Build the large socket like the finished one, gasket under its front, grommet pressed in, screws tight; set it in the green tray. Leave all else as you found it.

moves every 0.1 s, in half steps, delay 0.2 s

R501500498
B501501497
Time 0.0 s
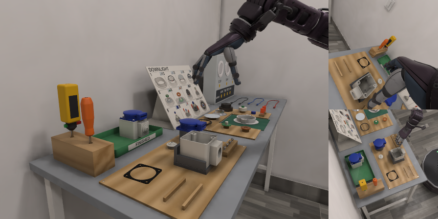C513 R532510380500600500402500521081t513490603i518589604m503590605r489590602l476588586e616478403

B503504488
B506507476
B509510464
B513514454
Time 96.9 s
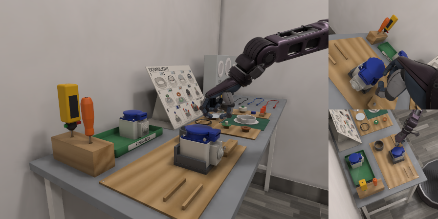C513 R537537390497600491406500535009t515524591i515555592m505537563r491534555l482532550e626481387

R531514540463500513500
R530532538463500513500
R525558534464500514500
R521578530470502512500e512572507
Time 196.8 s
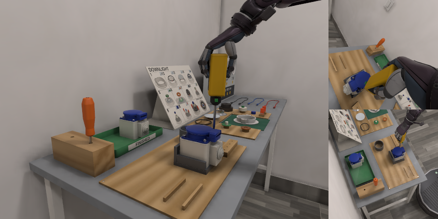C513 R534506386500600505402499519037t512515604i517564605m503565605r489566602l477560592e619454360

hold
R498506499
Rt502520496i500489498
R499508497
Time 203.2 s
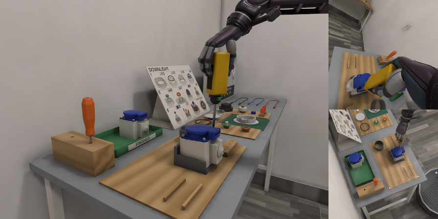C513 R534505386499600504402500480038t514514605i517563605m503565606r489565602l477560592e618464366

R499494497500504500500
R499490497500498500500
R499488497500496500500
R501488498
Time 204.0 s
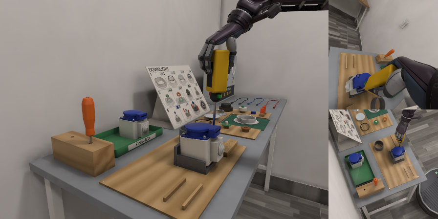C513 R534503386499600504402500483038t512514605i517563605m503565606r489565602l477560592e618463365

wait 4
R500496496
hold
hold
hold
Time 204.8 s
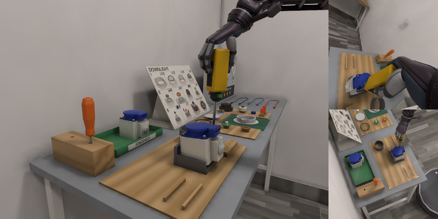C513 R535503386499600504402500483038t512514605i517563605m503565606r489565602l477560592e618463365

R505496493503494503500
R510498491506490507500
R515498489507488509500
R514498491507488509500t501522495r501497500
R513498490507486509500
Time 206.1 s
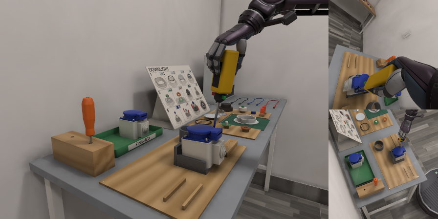C513 R539504384489599511405493469038t513514605i517563605m503565605r489565602l477560592e624467361

R483458500490532492500e484462502
R479462494491536490500
R472476484495540491500
R466488471496540494500
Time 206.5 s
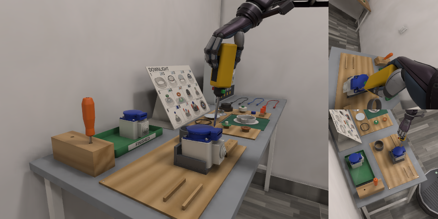C513 R537498384495600507401496485038t513514605i517563605m503565605r489565602l477560592e621460361

R465496464497540497500
R465498463497540497500
R466498465498538495500
R469500469498536495500
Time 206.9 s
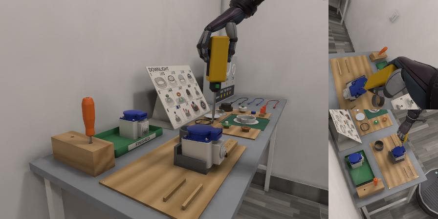C513 R531496379501600505401501512038t513514605i517563605m503565605r489565602l477560592e617449360

R475506477497528497500
R483514483498518499500
R491510490
R498504495500504500500
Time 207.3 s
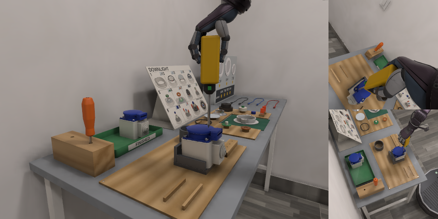C513 R525497374505600502406504533038t513514605i517563605m503565605r489565602l477560592e610440359

hold
R499498497500500500500
hold
hold
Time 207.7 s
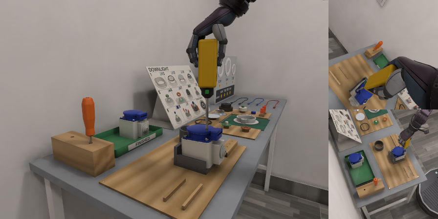C513 R525499373505600502407504536038t512514605i517563605m503565605r489565602l477560592e610439359

R499508504499504497500
R497518507499508497500
R496522505499508497500
R498522499
R500520496
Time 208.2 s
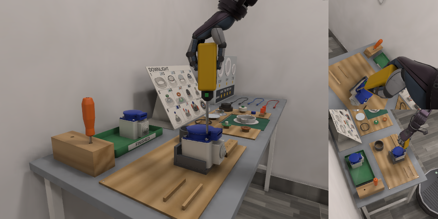C513 R525502375507600501408506539038t512514605i517563605m503565605r489565602l477560592e608439360

R500516496e495498502
R499510497
hold
R500508500
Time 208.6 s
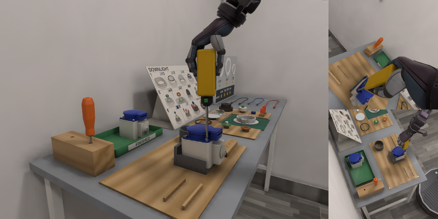C513 R525504374506600501408505540038t512514604i517563605m503565605r489565602l477560592e607438360

hold
hold
hold
hold
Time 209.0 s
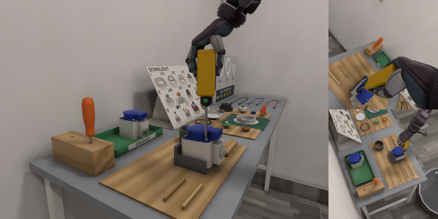C513 R525504374506600501408505540038t512514604i517563605m503565605r489565602l477560592e607439360

hold
hold
hold
hold
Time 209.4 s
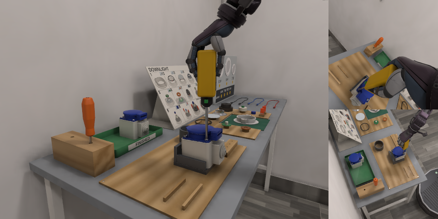C513 R525505374506600501408505540038t512514604i517563605m503565605r489565602l477560592e607439360

hold
R499506497
hold
hold
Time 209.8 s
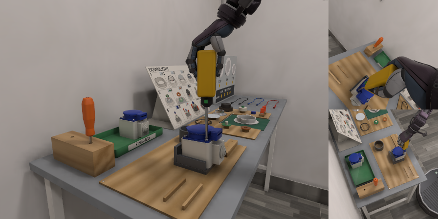C513 R525505374506600501408505540038t512514604i517563605m503565605r489565602l477560592e607439360

hold
R500506500
hold
hold
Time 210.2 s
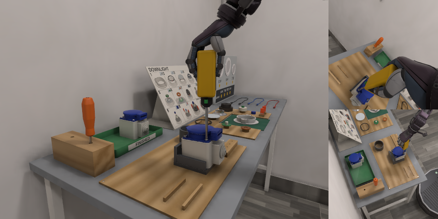C513 R525505374506600501408505540038t512514604i517563605m503565605r489565602l477560592e607439360

R499508497
hold
hold
hold
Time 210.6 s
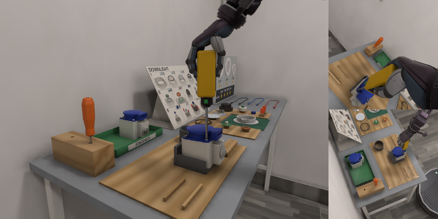C513 R525505374506600501408505540038t512514604i517563605m503565605r489565602l477560592e607439360

hold
hold
hold
hold
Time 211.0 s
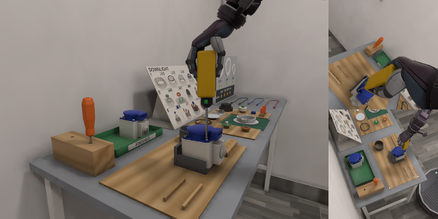C513 R525505374506600501408505540038t512514604i517563605m503565605r489565602l477560592e607439360

Rm499492499r502497500
R501508498
hold
hold
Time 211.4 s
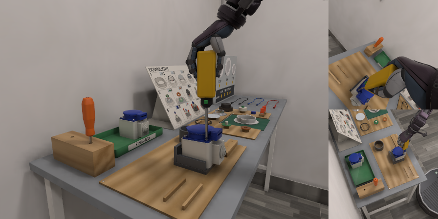C513 R525505374506600501408505540038t512514604i517563605m503565605r489565602l477560592e607439360

hold
hold
hold
R499508497
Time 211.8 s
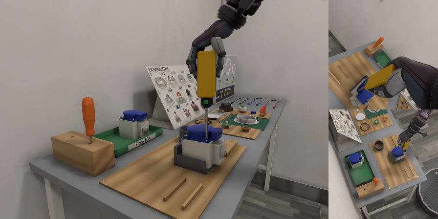C513 R525505374506600501408505540038t512514604i517563605m502565605r489565602l477560592e607439360

hold
hold
hold
hold
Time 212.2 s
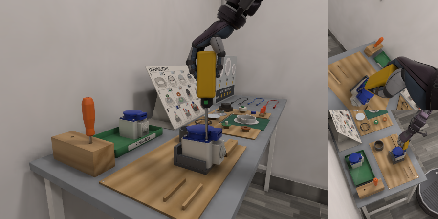C513 R525505374506600501408505540038t512514604i517563605m502565605r489565602l477560592e607439360

hold
hold
hold
hold
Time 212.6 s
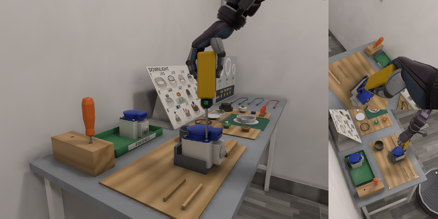C513 R525505374506600501408505540038t511514604i517563605m502565605r489565602l477560592e607439360

hold
hold
R500506500
Rt505522495i500491498m500491498
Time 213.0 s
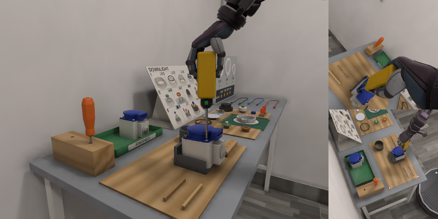C513 R525505374506600501408505539038t509514604i517563605m503566606r489567603l477560592e607439360

hold
Rt509522495r500495499
Rt512522496r500495499
R502506501t516522496i498493499r499495499
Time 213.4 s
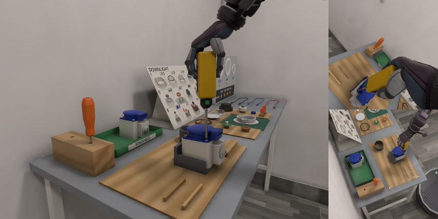C513 R524506374506600501408505538038t503514603i518561605m504567606r490569603l477560592e607439361

Rt519523496m498488497
Rt520523495
Rt521523495m497489497
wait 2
R502502501499502497500
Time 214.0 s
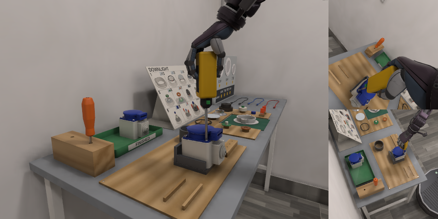C513 R524506374506600501407505537038t502514603i518561605m504568605r489568602l477560592e607439361

R502500501499498497500
R502498501501490498500
R503496499501484498500
R503496499498476499500
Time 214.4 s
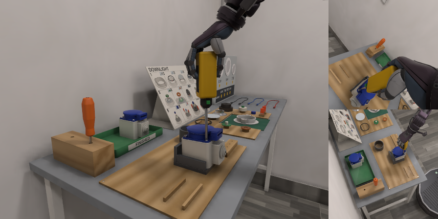C513 R525506374506600501406505532038t504514603i518562605m504567605r489568602l477560592e608441361

R501496498498472499500
R501496496500472500500
R501496496500474500500
R501496496500478500500t512523495i499490498m500491499r501497500
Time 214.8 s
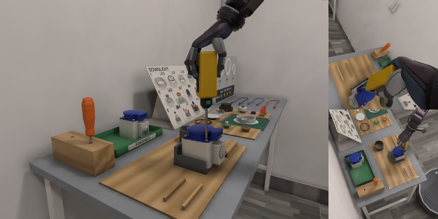C513 R525505375506600502401506513038t512514604i517563605m502567605r488567602l477560592e610447364

R499498497500484500500
R499498497500492500500
hold
hold
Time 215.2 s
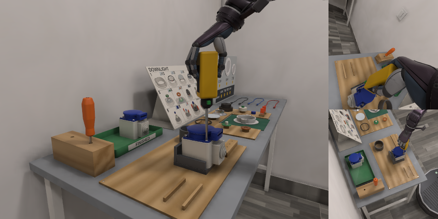C513 R525505374505600502400505500038t517515605i517564605m502566606r489565602l477560592e611451366

Rt506521495i499488498m500492498r501498500
hold
Rt504521495
hold
R499498497500496500500
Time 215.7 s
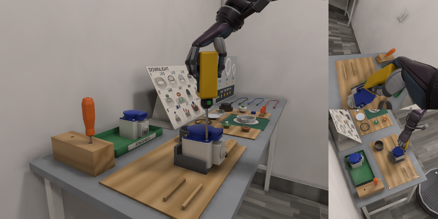C513 R525505374505600502400505500038t517515605i516564605m502566606r489564602l477560592e611451366

R499498497500484500500t503521495r500497500
R499498497500482500500
R499498497500490500500t500521495i500488498m501492498
R499498497
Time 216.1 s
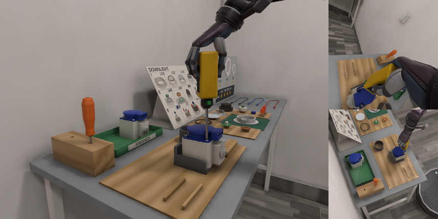C513 R525505374505600502400505491037t519515605i516564605m502565606r488563602l477560592e611453367

Rt497521495r501498500
hold
Rt496521495
hold
